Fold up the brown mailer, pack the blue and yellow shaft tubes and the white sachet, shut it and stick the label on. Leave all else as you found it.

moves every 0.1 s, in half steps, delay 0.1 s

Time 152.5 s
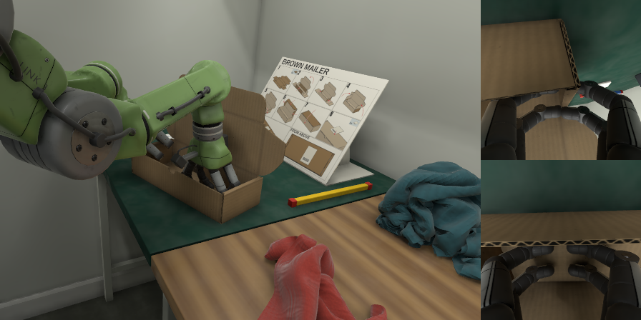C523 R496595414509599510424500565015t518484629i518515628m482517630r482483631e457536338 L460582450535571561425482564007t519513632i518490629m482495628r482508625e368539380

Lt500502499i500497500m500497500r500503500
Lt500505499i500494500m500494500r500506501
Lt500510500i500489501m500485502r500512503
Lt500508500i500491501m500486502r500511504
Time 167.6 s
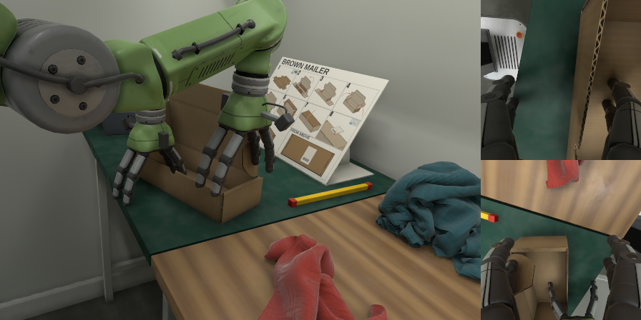C523 R507567389496600504435500424126t519426647i518574647m482574646r482423646e460519331 L463592416501600501564499577126t518574647i518426647m482427647r482574647e391533389

R480502551r500504501
R494502554
R508502550r500499500 Lm500500501
R515502539
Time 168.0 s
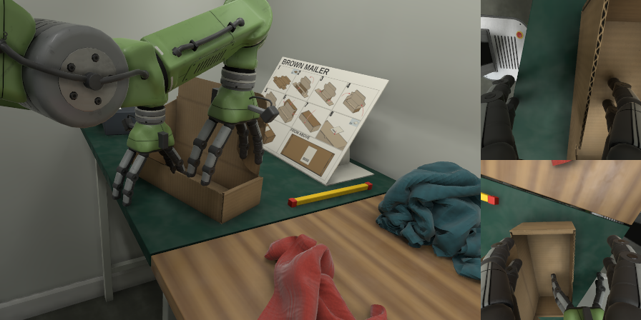C523 R503567398496600503435500424126t519426647i518574647m482574646r482430648e461519335 L463592416501600501564499576126t518574646i518426647m482427647r482574646e391533389

R511500522r500496499
Rr500495498
Rr500493497
R504502504r500492497 Lm500500499
R504502504r500491497 Lt499496502
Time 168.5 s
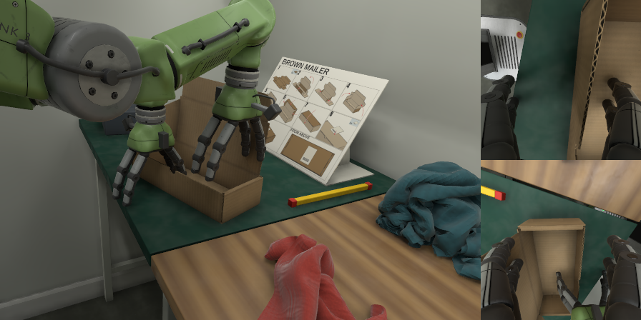C523 R504567402496600503435500424126t519426647i518574647m482574646r482431648e463518339 L463592416501600500564499576126t518574646i518426647m482426647r482574646e391533389

hold
Rr500490496
Rr500490496
Rr500489495
Lr500496502
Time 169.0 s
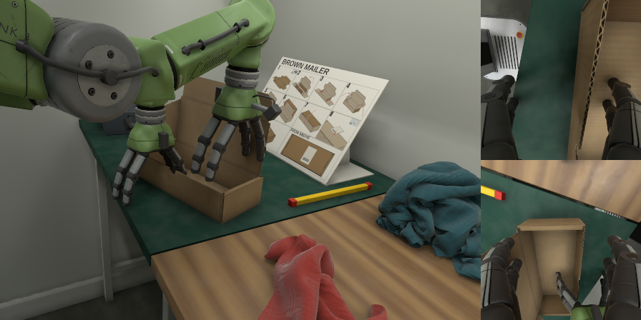C523 R504567401496600503435500424126t519426647i518574647m482574646r482429648e463518339 L463592416501600501564499576126t518575646i518426647m482426646r482574646e391533389

Rr500489495
R498502500r500489495 Lt499495502
R486504488r500489495e485500479
R475504475e475500467 Le520502511
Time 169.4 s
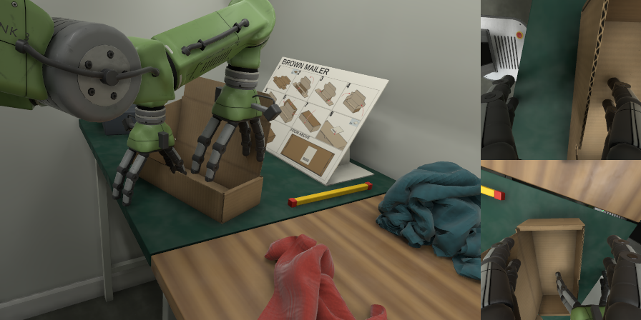C523 R504567401496600503435500424126t519426647i518574647m482574646r482426647e463519339 L463592416501600501564499576126t518574646i518426647m482426646r482574647e391533389

R465506465
R461508461r500497498
R460506457r500500499
R472506455r500503501
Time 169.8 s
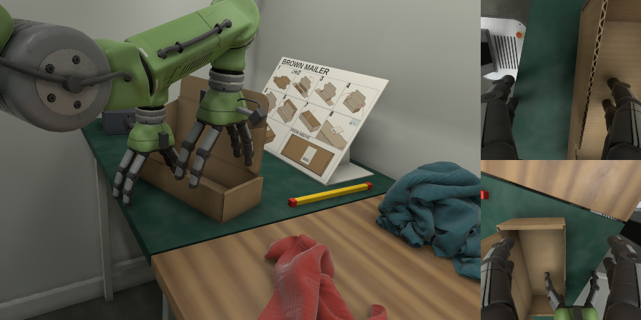C523 R497568394496600504435501424126t519426647i518574647m482574646r482418643e456520330 L463592416501600501565499576126t518574647i518426647m482426646r482574647e391534389

R500510454500500502500r500506503
R525512459500500504500r500506504
R539512461r500505503 Lr500496501
R537510469500500502500
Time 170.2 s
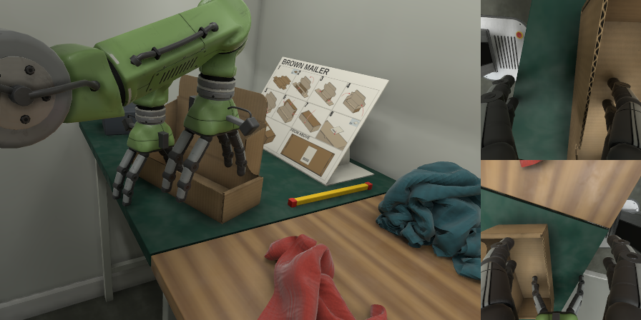C523 R495569384495600505435501424126t519426647i518574647m482574646r482423645e451521323 L463592416501600501565499576126t518574647i518426647m482426646r482574647e391534389

R521506485
hold
hold
hold
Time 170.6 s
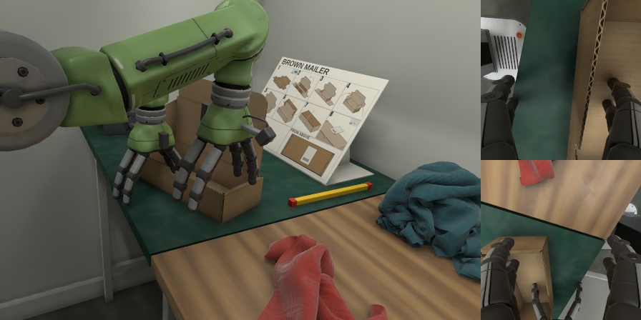C523 R500570379495600505435501424126t519426647i518574647m482574646r482425647e452520322 L463592416501600501564499576126t518574647i518426647m482426646r482574646e391534389

R536486509506526502500t500505500i500496500m500495500r500505500 L494504500m500500501
R570470513514552505500t500510500i500490500m500490500r500511500 L494478500
R584460513516564507500t500512500i500488500m500488500r500511500 L498454502
R578458511516564507500t500510500i500489500m500489500r500511500 L498438498t501500500m500501500r500500501
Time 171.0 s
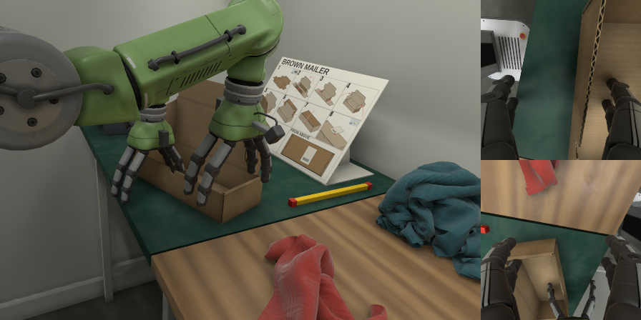C523 R507567381495599511422503437123t519431647i518569647m482569647r482431647e455521324 L462590416498600498565503576126t518571648i518426647m482425647r482572647e392533390

R574456509518564505500t500507500i500489500m500489500r500511500 L492430492t501503499r500502500
R574458509518564503500t500506500i500489500m500489500r500511500 L485426485r500503499
R574458509518562503500t500505500i500489500m500489500r500511500 L475424475t500503499
R574456509518562505500t500506500i500489500m500489500r500511500 L467428473
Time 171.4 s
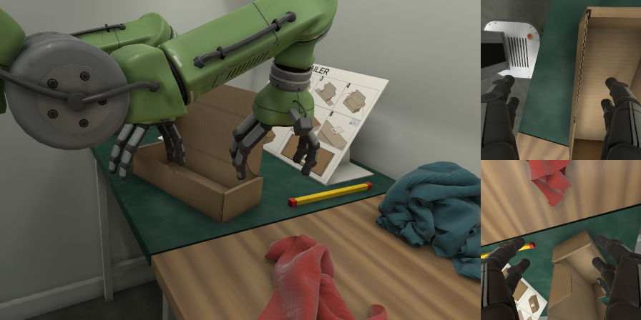C523 R524558384498597525402503480097t519442647i518555647m482555647r482445647e464521328 L461576415497600496565506576126t518572647i518426647m482427647r482573647e393527390

R572454507518564505500t500507500i500489500m500488500r500511500 L460446513500492500500
R570452505516564503500t500508500i500489500m500488500r500511500 L454466558500484500500
R568450500516564503500t500509500i500489500m500488500r500511500e518502505 L451476584502480498500e484472511
R566446498518564503500t500509500i500488500m500488500r500512500e534490505 L451478588502480498500
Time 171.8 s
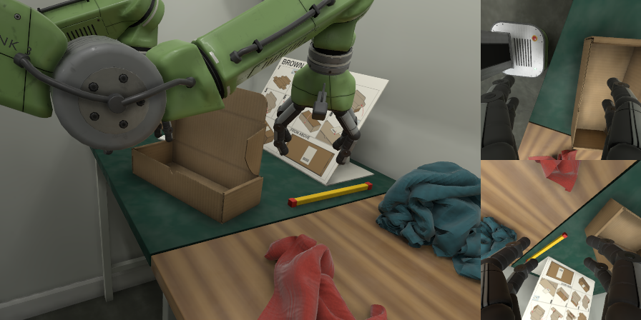C523 R540549386509593535404499526076t519450647i518542647m482541647r482457647e473521330 L454564417497600496560505579126t518574647i518426647m482426647r482574647e388522389

R564442494518562505500t500509500i500488500m500488500r500512500e534488507 L451478586504480498500
R562442492518562505500t500509500i500487500m500488500r500512500e534488507 L451478584504480496500
R562440490518564503500t500512500i500494500m500495500r500506500e530482509 L453476584508482492500
R562440492518564503500t500512500i500494500m500495500r500506500e534482511 L453480584514482487500e496504508
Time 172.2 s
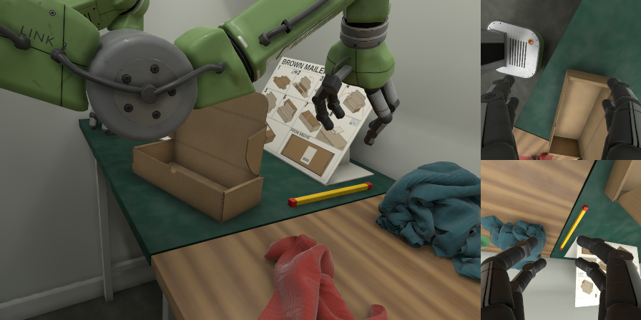C523 R555537385523589539426490566052t519461647i518529647m482528647r482471647e480519332 L444560436501600497548503588126t518574647i518426647m482426647r482574647e385518392

R562438490518564505500t500512500 L457488577525482477500
R558442490516560505500t500505498i500488497m500489497r500512497 L462494567533482467500
R534462493510538500500t500502500i500499500m500499500r500502500 L468500547541486461500
Rt500502500i500501500 L473506529543490460500
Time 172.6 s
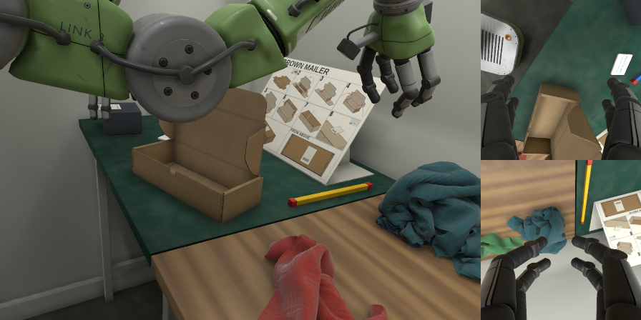C523 R569524383537586536463478590031t519475647i518522647m482522646r482477647e488514334 L436557453516598513535482592126t518574647i518426647m482426647r482574647e380524390

R496498498500500500500r500496501 L498498498500500500500
hold
hold
hold
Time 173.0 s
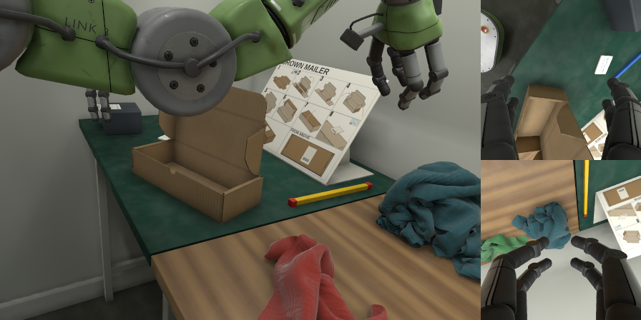C523 R570522383539585535468477592030t519477647i518522647m482522647r482478647e488513335 L434556456523595520531473591126t518574647i518426647m482426647r482574647e377527387

hold
Re494492498 Le498488496
hold
R498498498
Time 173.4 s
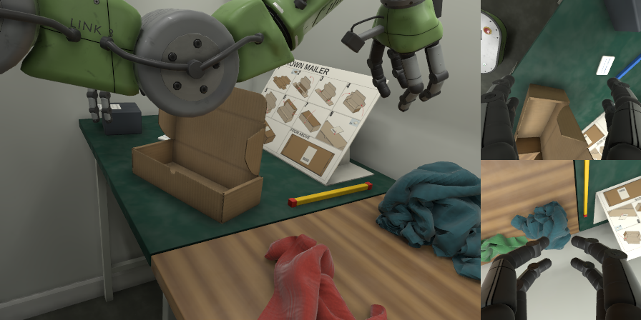C523 R571523383539585535468477592030t519477647i518523647m482523647r482477647e488513335 L435557456523595520531473591126t518574647i518426647m482426647r482574647e376527387

hold
R500498500 L486500497500496500500
R496496498500500498500 L458500492500490498500
R492492494 L438500488500484498500
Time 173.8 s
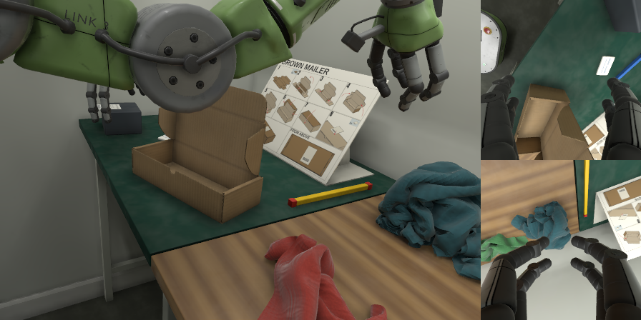C523 R571523383539585535468477592030t519477647i518523647m482523647r482477647e488512335 L434557456523595520530473592126t518574647i518426647m482426647r482574647e376526386

R496496498 L496498498500500500500
hold
hold
R500502502
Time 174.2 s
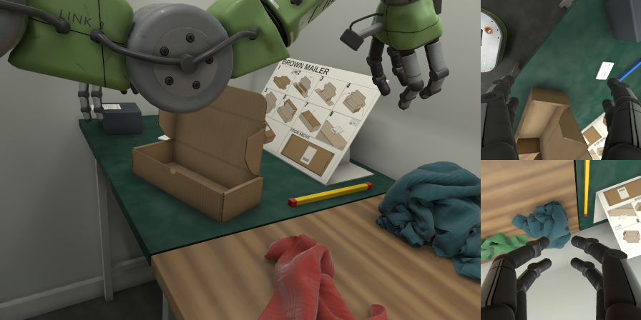C523 R570522382540585535468477592030t519477647i518523647m482523647r482477647e488512334 L431557455523595521528473592126t518574647i518426647m482426647r482574647e374526384

hold
hold
hold
hold
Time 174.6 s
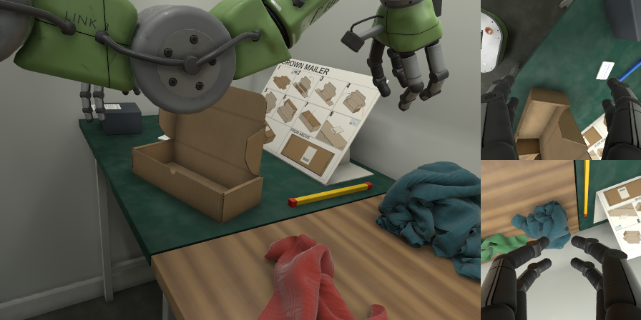C523 R571523383540585535468477592030t519477647i518523647m482523647r482477647e487512335 L431557455522595521528473592126t518574647i518426647m482426647r482574647e374526384

hold
hold
hold
hold
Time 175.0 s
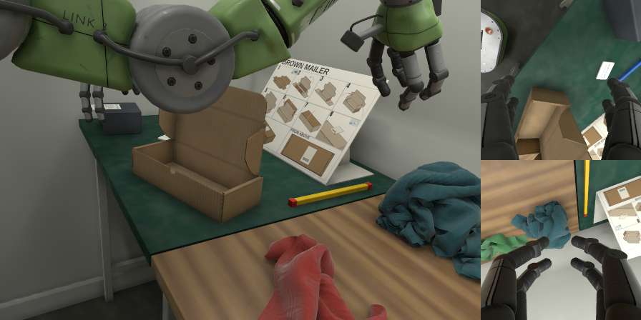C523 R571523383540585535468477592030t519477647i518523647m482523647r482477647e487512335 L431557455522595521528473592126t518574647i518426647m482426647r482574647e374526384

hold
B500500505
B500499519
B501498537
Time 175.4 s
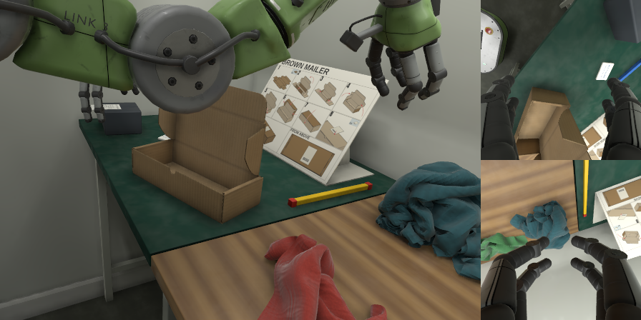C523 R570523384540585535467477592030t519477647i518523647m482523647r482477647e487512335 L430557455522595521528473592126t518574647i518426647m482426647r482574647e374526384

B501497551
B501497558
Le502518504 B501497557
Le504524506 B501498547
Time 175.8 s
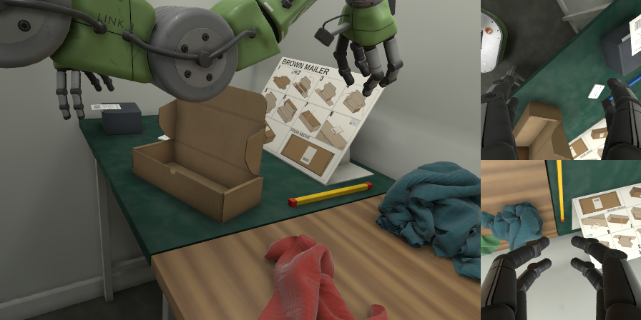C523 R562523410534585541454477586030t519477647i518523647m482523647r482477647e488512347 L412557459519595524513473596126t518574647i518426647m482426647r482574647e369526380

Le504516506 B501499529
hold
hold
hold
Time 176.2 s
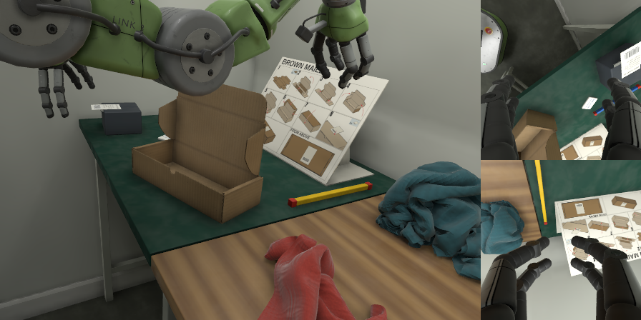C523 R556523422531585543448477582030t519477647i518523647m482523647r482477647e487513355 L403557460517595525506473596126t518574647i518426647m482426647r482574647e365529378

hold
hold
hold
R498536502488500506500
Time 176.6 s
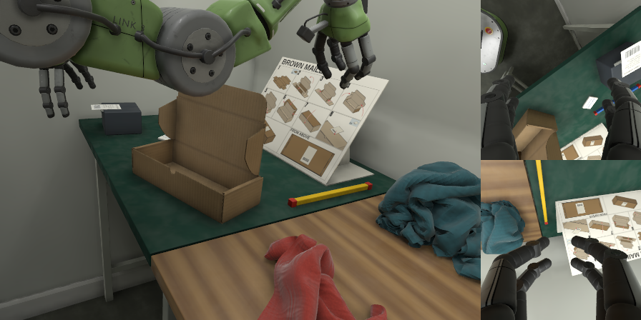C523 R556523421531585543448477582030t519477647i518523647m482523647r482477647e487513355 L404557459517595525506473596126t518574647i518426647m482426647r482574647e366529379

R498574502478500513500
R498592504473500515500
R498590504471502515500
R496590502471502515500
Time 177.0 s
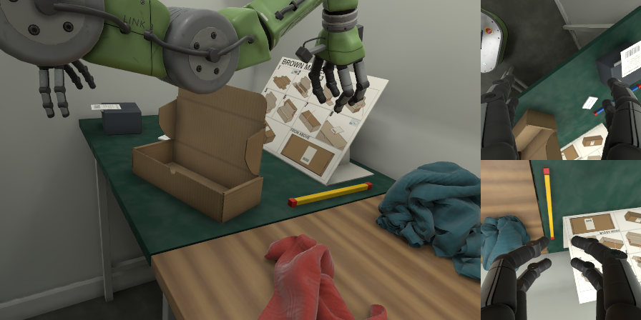C523 R556538422523593529449486585030t519477647i518523647m482523647r482477647e488513358 L404557459517595525506473596126t518574647i518426647m482426647r482574647e366529379

R496588502473500515500
R496590502473500515500
R498590502471502515500
R498590502471502515500
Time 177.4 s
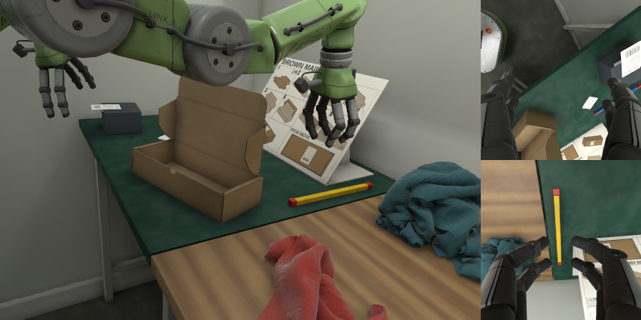C523 R556558422511599509451498587030t519477647i518523647m482523647r482477647e492511364 L404557459517595525506473596126t518574647i518426647m482426647r482574647e366529379

R498582504476500513500
R496550502486500507500
R498516500
hold
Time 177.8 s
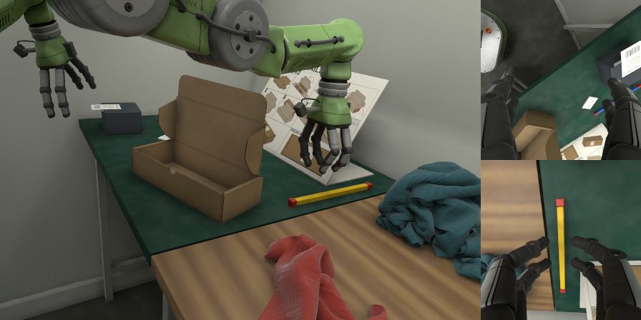C523 R555573422503600493451507587030t519477647i518523647m482523647r482477647e498507372 L404557460517595525506473596126t518574647i518426647m482426647r482574647e366529378

hold
hold
R498498498
R498518498
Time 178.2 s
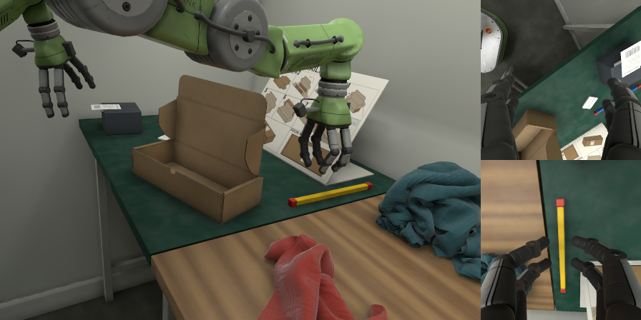C523 R555572422503600494451507587030t519477647i518523647m482523647r482477647e497507372 L404557459517595525506473596126t518574647i518426647m482426647r482574647e366529378

R500550496
R500568496500498500500
R500566496
R500554496
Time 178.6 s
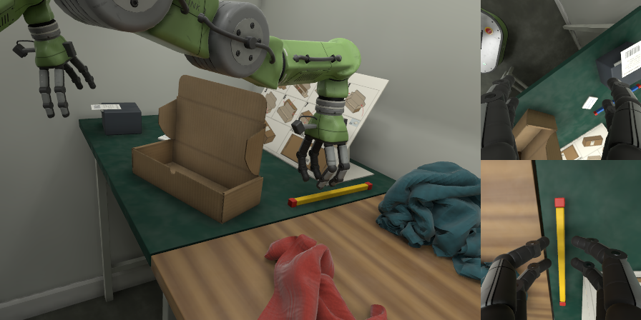C523 R555583422503600493451507587030t519477647i518523647m482523647r482477647e498509373 L404557460517595525506473596126t518574647i518426647m482426647r482574647e366529378

R500544494
R498528496
hold
hold
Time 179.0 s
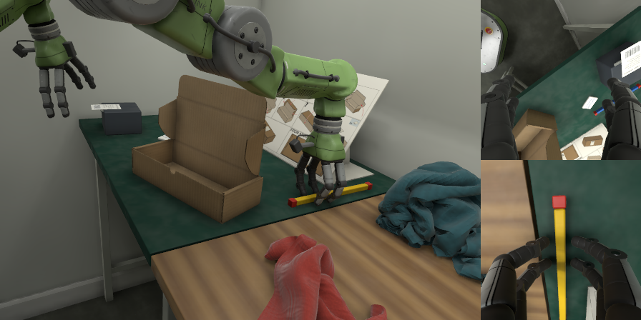C523 R556591421503600494451507587030t519477647i518523647m482522647r482477647e499510373 L404557459517595525506473596126t518574647i518426647m482426647r482574647e366529378

R498500498
Rm500501500
hold
R498502498t500505500i500495500m500495500r500505500
R498504498
Rt500505500r500505500
R500508496t500505500i500495500m500495500r500505500
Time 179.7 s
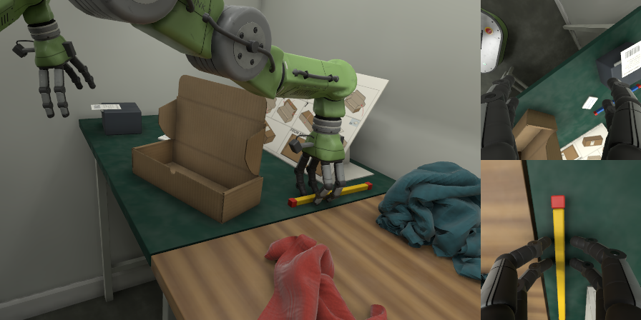C523 R555591422503600494451507587024t519480647i518521647m482520647r482480647e499510373 L404557459517595525506473596126t518574647i518426647m482426647r482574647e366528378

Rt500505500i500495500m500495500r500505500
R500508494t500503500m500495500r500505500
Rt500499500i500495500m500495500r500506500
Rm500495500
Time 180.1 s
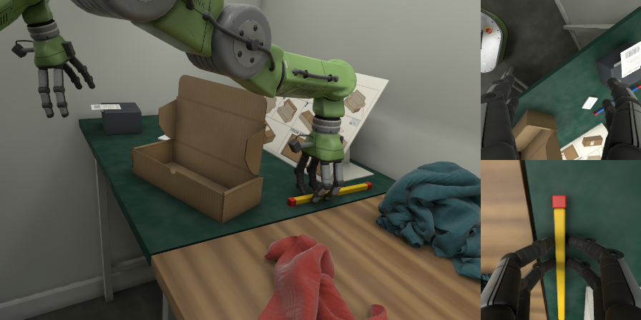C523 R555591422503600495450506587018t519485647i518519647m482515647r482485647e499510374 L403557459517595525506473596126t518574647i518426647m482426647r482574647e366529379

Rm500499500r500500499
Ri500495500r500500499
Ri500494500
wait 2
Ri500494500
hold
R500502492i500493500
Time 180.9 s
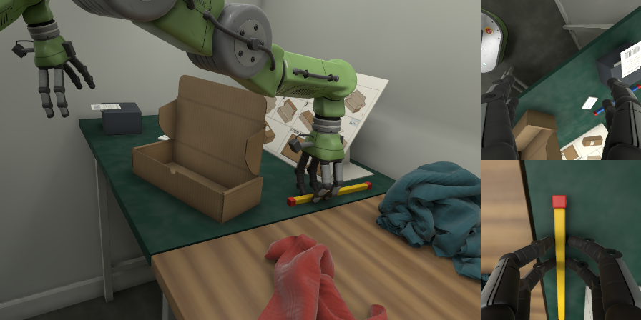C523 R555591422503600495451506587019t519483647i518518647m482514647r482485647e500510374 L403557460517595525506473596126t518574647i518426647m482426647r482574647e366529379

R500492492
R500478494t500504499i500494498m500495498r500505498
R500462496t500514494i500483491m500481491r500519491
R498444498t500522490i500471483m500469483r500531483
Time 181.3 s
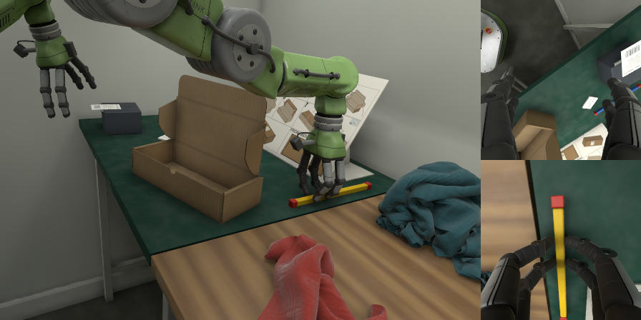C523 R556589421503600494451507587011t519485646i518512647m482512646r482487646e499511373 L404557460517595525506473596126t518574647i518426647m482426647r482574647e366529379

R496436498t500523488i500469480m500468480r500532481
R496452500t500495503i500507504m500505503r500494503
Rt500493503m500506503
Rt500496501i500504502m500503501r500497501
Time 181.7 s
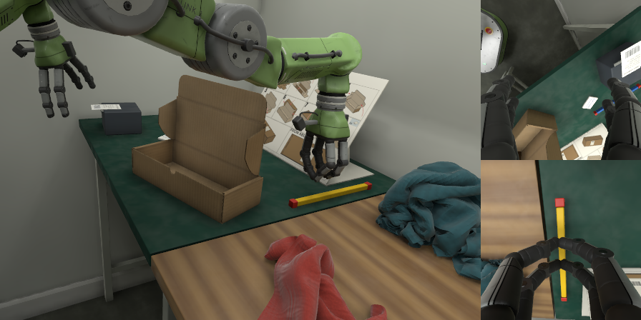C523 R555578421504600494451507587000t519491645i518505643m482506644r482493644e497510371 L404557459517595525506473596126t518574647i518426647m482426647r482574647e366528378

Rt500497501i500505502m500505502r500495502
Rt500506498i500493497m500493497r500507497
Rt500513494i500482491m500482491r500518491
R498496496t500520489i500472483m500472483r500528483
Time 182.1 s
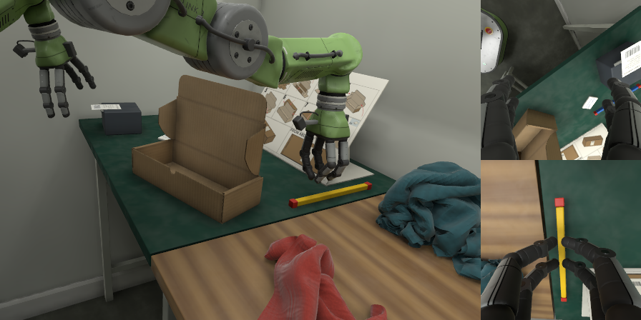C523 R556579421503600494451507587000t519490645i518506645m482507645r482492645e497509372 L404557460517595525506473596126t518574647i518426647m482426647r482574647e366529378

R496494494t500514493i500480488m500479488r500521488
R496494494t500506497i500490495m500489495r500511495
Rt500498500i500501500m500499500r500501500
Rt500496501i500505502m500503501r500496501
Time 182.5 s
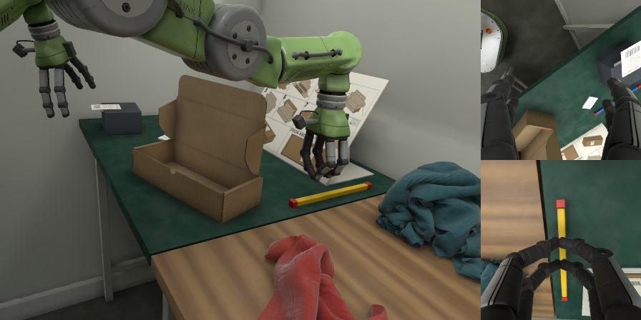C523 R555578420503600494451507587000t519492644i518503643m482505644r482494643e497510371 L404557459517595525506473596126t518574647i518426647m482426647r482574647e366529378

Rt500496501m500503501r500497501
Rt500500501i500499500m500499499r500501499
Rt500509496i500487493m500487493r500514493
Rt500519491i500475485m500475485r500525486
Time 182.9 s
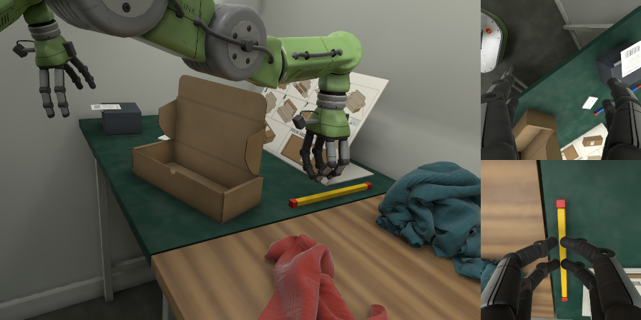C523 R555578420503600494451507587001t519489645i518506644m482507644r482492644e497510371 L404557459517595525506473596126t518574647i518426647m482426647r482574647e366529378

Rt500519489i500475484m500474483r500526484
Rt500511495i500485492m500484491r500516492
Rt500507496i500489494m500488493r500512493
Rt500497499i500503500m500501499r500499499
Rt500486502i500518504m500516503r500485503
Rt500482503i500524505m500522504r500479504
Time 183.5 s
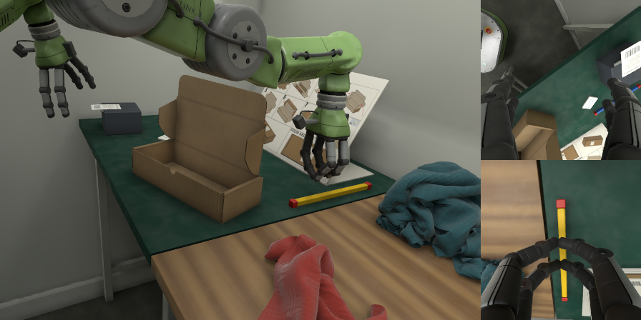C523 R555578420503600494451507587000t519490644i518504642m482506643r482493643e497510371 L404557459517595525506473596126t518574647i518426647m482426647r482574647e366529378

Rt500486503i500520504m500519504r500482504
Rt500494501i500510501m500510501r500491501
Rr500498500
Rt500501500m500499500
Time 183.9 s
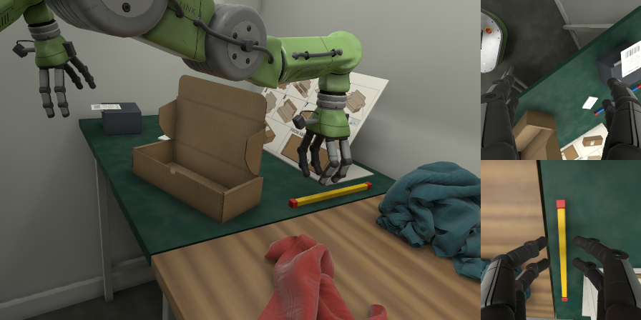C523 R555578420503600494451507587034t519475646i518525647m482525646r482475646e497510371 L404557459517595525506473596126t518574647i518426647m482426647r482574647e366529378

Ri500499500m500499500r500501500
Rt500501500
Rt500501500m500499500
Ri500499500r500501500
hold
Rt500501500i500499500m500499500r500501500
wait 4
R494474498500498500500
R492460498500496500500
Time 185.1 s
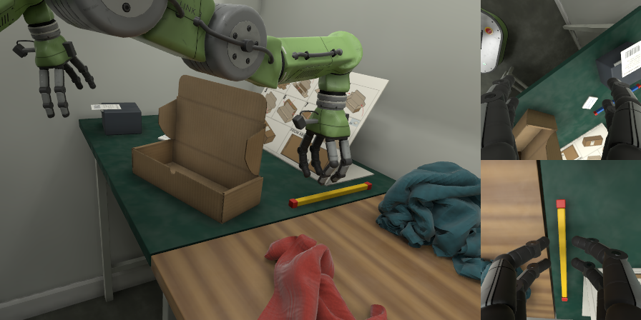C523 R555578420503600494451507587030t519477646i518523647m482523646r482477646e497510371 L404557459517595525506473596126t518574647i518426647m482426647r482574647e366529378

R494498498
R496550496
R500568496
R502562496
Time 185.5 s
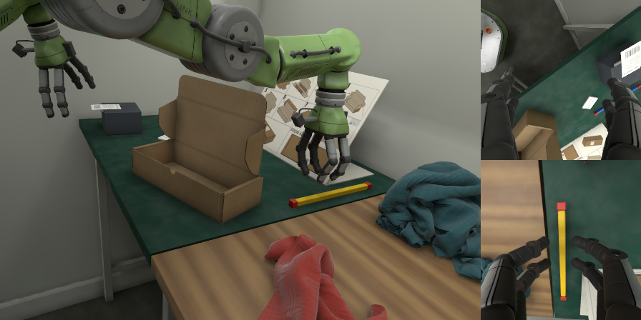C523 R554577420503600494449507586030t519477646i518523647m482523646r482477646e497511371 L404557459517595525506473596126t518574647i518426647m482426647r482574647e366529378

R500550496
R498536496
R498518496
R498504498
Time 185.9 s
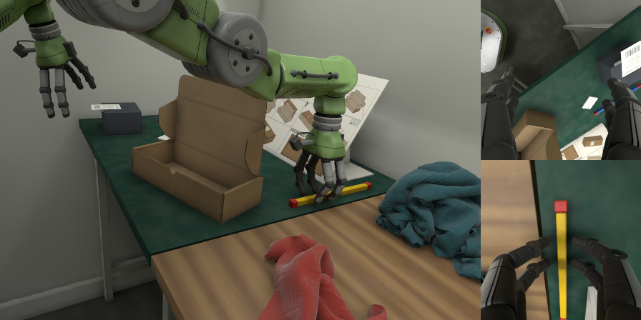C523 R555590420503600493449507586030t519477646i518523647m482523646r482477646e498512372 L404557460517595525506473596126t518574647i518426647m482426647r482574647e366529378

hold
hold
R498500498t500502500i500497500m500498500r500502500
R498502498t500505500i500495500m500495500r500504500
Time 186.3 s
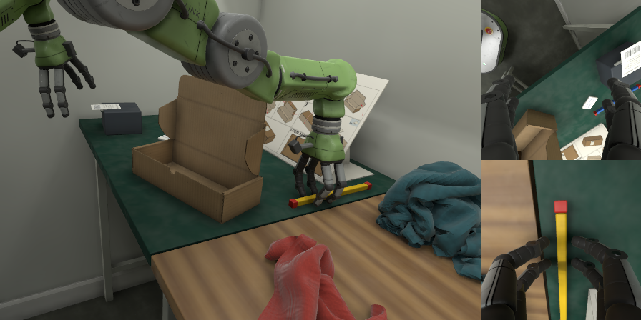C523 R555591420503600494449507586030t519477646i518523647m482523646r482477646e498512371 L404557459517595525506473596126t518574647i518426647m482426647r482574647e366529378

R498504498
R498504498t500505500i500495500m500495500r500504500
Rt500505500i500495500m500495500r500504500
Ri500495500m500495500r500504500
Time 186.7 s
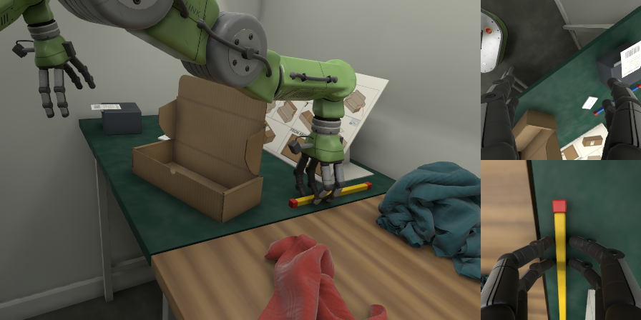C523 R555591420503600494449507586021t519483646i518520647m482519647r482481646e498512372 L404557459517595525506473596126t518574647i518426647m482426647r482574647e366528378

Rt500505500i500495500m500495500r500504500
Rt500505500i500494500m500495500r500504500
Rt500499500m500495500r500504500
Ri500494500m500500499r500504501
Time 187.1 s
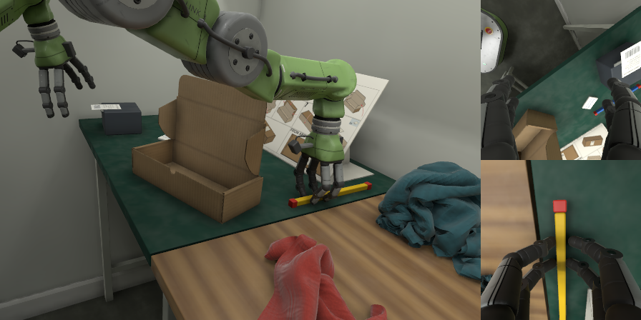C523 R555591420503600494449506586015t519487647i518518647m482514647r482485646e498512372 L404557460517595525506473596126t518574647i518426647m482426647r482574647e366529379

Ri500493499m500500499r500504500
R498496494t500506498i500493497m500492497r500506498
R498486494t500516493i500479490m500477490r500519490
R500472498t500524488i500469481m500466481r500531481
